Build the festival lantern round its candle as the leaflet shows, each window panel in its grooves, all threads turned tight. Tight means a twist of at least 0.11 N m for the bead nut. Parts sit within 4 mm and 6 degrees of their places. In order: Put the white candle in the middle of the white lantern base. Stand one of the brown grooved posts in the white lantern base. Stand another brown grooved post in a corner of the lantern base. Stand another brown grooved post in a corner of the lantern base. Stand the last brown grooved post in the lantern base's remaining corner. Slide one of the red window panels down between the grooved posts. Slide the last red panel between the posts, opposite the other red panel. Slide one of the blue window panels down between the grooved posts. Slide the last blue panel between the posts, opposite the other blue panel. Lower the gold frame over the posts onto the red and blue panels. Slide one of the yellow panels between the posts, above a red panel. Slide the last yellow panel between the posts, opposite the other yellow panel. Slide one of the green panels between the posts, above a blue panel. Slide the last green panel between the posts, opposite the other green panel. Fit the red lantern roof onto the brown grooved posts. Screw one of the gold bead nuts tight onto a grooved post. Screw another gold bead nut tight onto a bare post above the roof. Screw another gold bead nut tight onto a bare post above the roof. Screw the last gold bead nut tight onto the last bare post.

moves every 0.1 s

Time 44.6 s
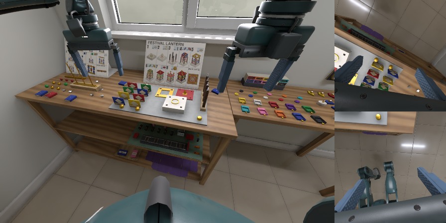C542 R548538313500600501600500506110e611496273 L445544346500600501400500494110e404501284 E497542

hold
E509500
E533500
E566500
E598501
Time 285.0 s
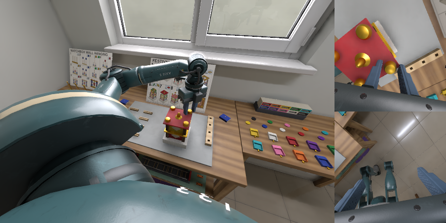C541 R593542246500600501567500426110e600499172 L522595353501600501585499553032e448556350 E548542

L500500500499462500500
L500500501500485500500
hold
L500500500500502500500
L500500500500520500500
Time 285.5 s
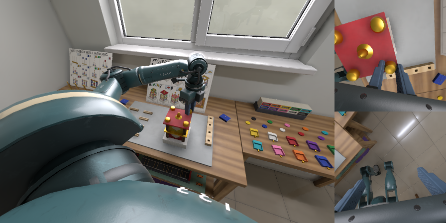C541 R593542246500600501567500426110e600499172 L522595353501600500574499567024e448556350 E548542

L500501500501544500500
L500501500501556500500
L500501500501559500500
L500501501500559500500
L500501501500559500500e499494501
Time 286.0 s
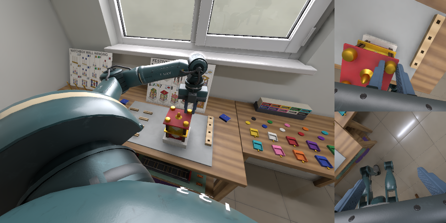C541 R593542246500600501567500426110e600499172 L522595353500600500595500469024e448556351 E548542

L500501500501559499500
L500501500501560499500
L500501500501559500500
L500501500500559500500
L500501500500559500500
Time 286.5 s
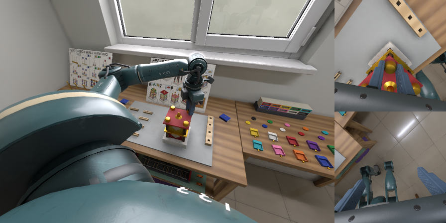C541 R593542246500600501567500426110e600499172 L522595353501600500513500401024e447554351 E548542

L500501500501559500500
L500501500501560500500
L500501501501559500500
L500501501501559500500
L500501501501560500500
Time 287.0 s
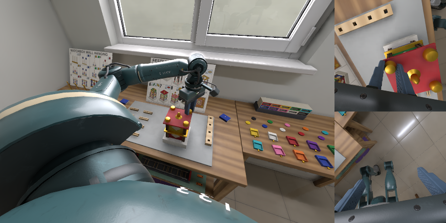C541 R593542246500600501567500426110e600499172 L522595353501600500416501446024e447553351 E548542

L500501500501559500500
L500501500500559500500
L501501500500560500500e498497500
L501501500501557500500
L500501500501539500500
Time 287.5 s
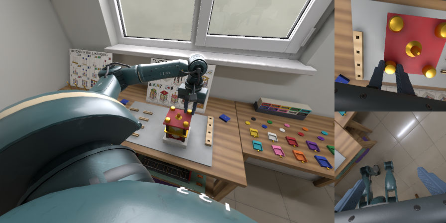C541 R593542246500600501567500426110e600499172 L522596353501600501412500548024e447553351 E548542

L500501500500516500500
hold
hold
L500501500500499500510
L500501500500499500509
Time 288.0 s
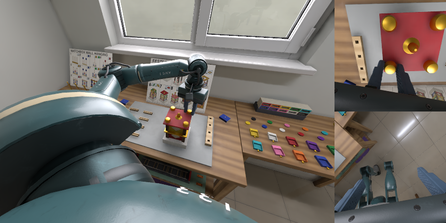C541 R593542246500600501567500426110e600499172 L522596353500600501416500554031e447553351 E548542

hold
hold
L500500500500499500500
L500500500500481500500
L500500500500457500500
L500500500499445499500
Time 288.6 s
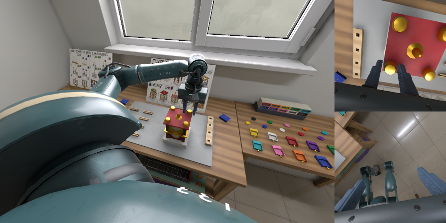C541 R593542246500600501567500426110e600499172 L522596353500600501403500525033e447553351 E548542

L500500500499442499500
L500500500500442500500
L501500500500442500500e502497501
L501499500499442500500
L499499501499442500500
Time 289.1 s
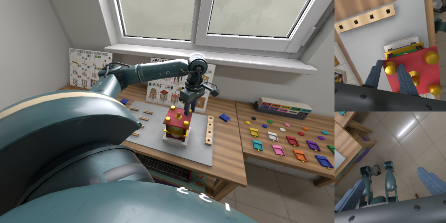C541 R593542246500600501567500426110e600499172 L522595353501600500434501425033e447553351 E548542

L499500500500442500500
L500500500500442500500
L501500500500442500500
L500500500499442500500
L500500500499442500500
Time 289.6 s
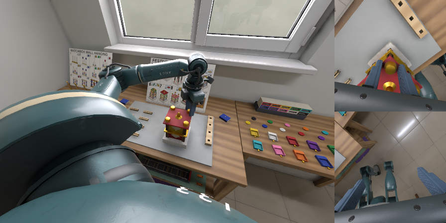C541 R593542246500600501567500426110e600499172 L522595353501600501527500404033e448554351 E548542

L500500500500442500500
L500500500500442500500
L500500500500443500500
L500500500500443500500
L500500499499442500500
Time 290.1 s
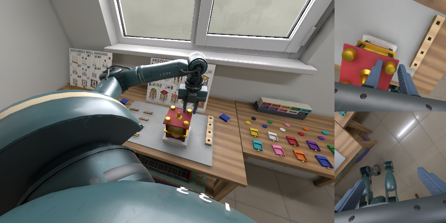C541 R593542246500600501567500426110e600499172 L522595353501600501600499491033e448555350 E548542

L500500500499442500500e499499500
L500500500500444500467
L500500500500462500500
L500500500500485500500
hold
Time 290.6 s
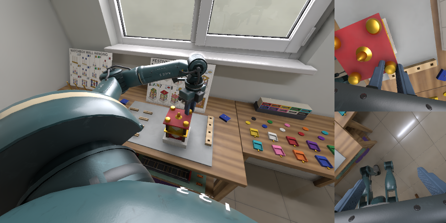C541 R593542246500600501567500426110e600499172 L522596353501600501577499564024e448556350 E548542

L500500500500502500500
L500500500500520500500
L500501500500544500500
L500501500500556500500
L500501500500559500500
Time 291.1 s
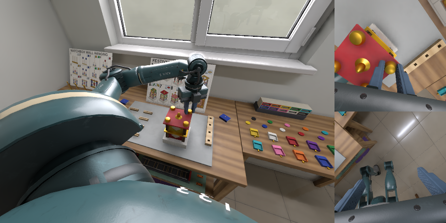C541 R593542246500600501567500426110e600499172 L522596353501600500597499525024e448556351 E548542

L500501500501560500500
L500501500501559500500
L500501500501559500500
L500501500500559500500
L500501500500559500500e500494501
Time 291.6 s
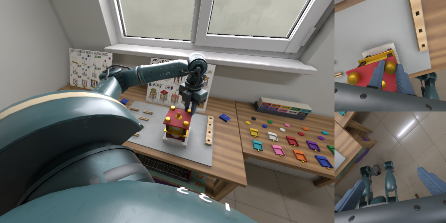C541 R593542246500600501567500426110e600499172 L522596353501600500556500417024e448555351 E548542

L500501500501559500500
L500501500501559500500
L500501501501559500500
L500501501500560500500
L500501501501559500500
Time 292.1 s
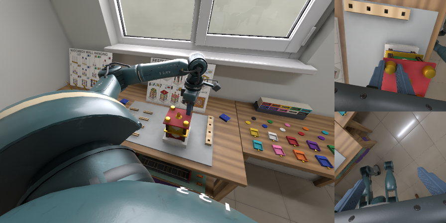C541 R593541246500600501567500426110e600499172 L522595353501600500450500414024e447553351 E548542

L500501501501559500500
L500501501501560500500
L500501500501560500500
L500501500501559500500
L500501501500559500500
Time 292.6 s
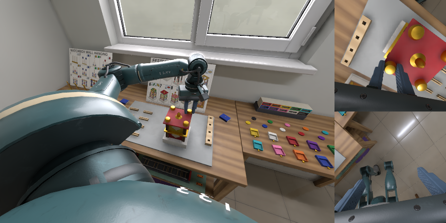C541 R593542246500600501567500426110e600499172 L522595353501600501400501509024e447553351 E548542

L500501501500557500500
L500501500500539500500
L500501500501516500500
hold
hold
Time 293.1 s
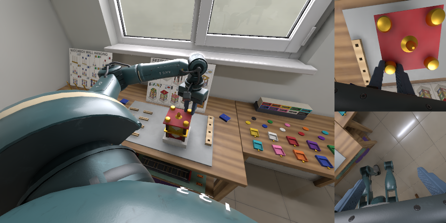C541 R593542246500600501567500426110e600499172 L522595353501600501421500562024e447553351 E548542

L500501501500500500510
L500501501500500500509
hold
hold
L500500500500498500500
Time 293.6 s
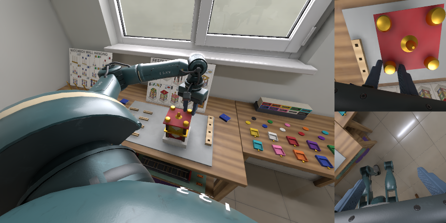C541 R593541246500600501567500426110e600499172 L522596353501600501421500561033e447553351 E548542

L500500500500480500500e499497500
L500500500500457500500
L500500500499445500500
L500500500499442499500
L500499500500442500500
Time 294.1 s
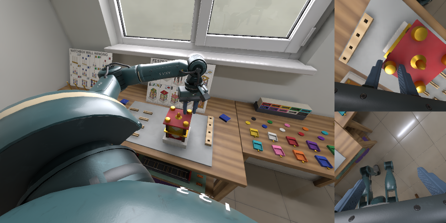C541 R593542246500600501567500426110e600499172 L522596353501600500402501479033e447553351 E548542

L500499500500442500500
L501500500500442500500
L500501500500443500500
L500500500499442500500
L500499499499442499500e499498500
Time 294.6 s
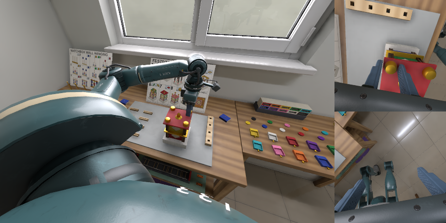C541 R593542246500600501567500426110e600499172 L522596353501600500474500403033e448555351 E548542

L500500499500442500500
L500500500500443500500
L500500500500442500500
L500500500500442500500
L500500500499442500500
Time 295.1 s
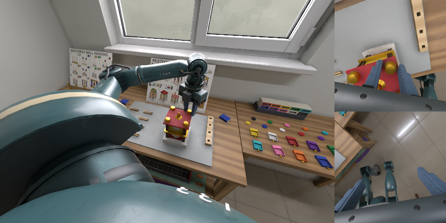C541 R593542246500600501567500426110e600499172 L522596353501600501574500433033e447555351 E548542

L500500500499443500500
L500500500500442500500
L500500500500442500500
L500500500499442500500e499500500
L500500500499444500467
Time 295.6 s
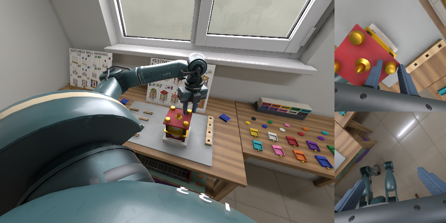C541 R593542246500600501567500426110e600499172 L522596353501600500594499535031e448556350 E548542

L500500500500462500500
L500500500500485500500
hold
L501500500500502500500
L500500500500520500500
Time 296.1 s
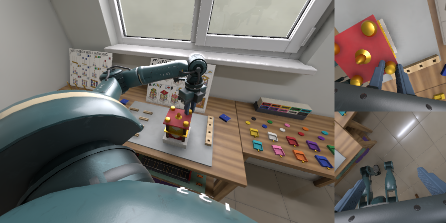C541 R593542246500600501567500426110e600499172 L522596353501600500585499552023e448556350 E548542

L500501500501544500500
L500501500501556500500
L500501500501558500500
L500501500500559500500
L500501500500559500500
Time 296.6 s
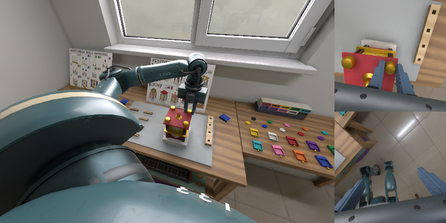C541 R593542246500600501567500426110e600499172 L522596353501600500587499451023e448556350 E548542

L500501500501559500500e500494501
L500501500501559500500
L500501500500559500500
L500501501500560500500
L500501501500560500500
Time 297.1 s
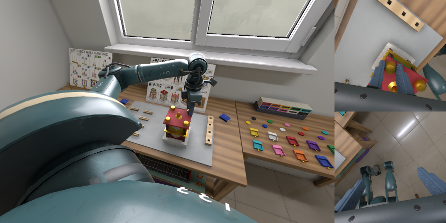C541 R593542246500600501567500426110e600499172 L522596353501600500505500400023e447554351 E548542

L500501500501559500500
L500501500501559500500
L500501501501559500500
L500501501501559500500
L500501501501559500500
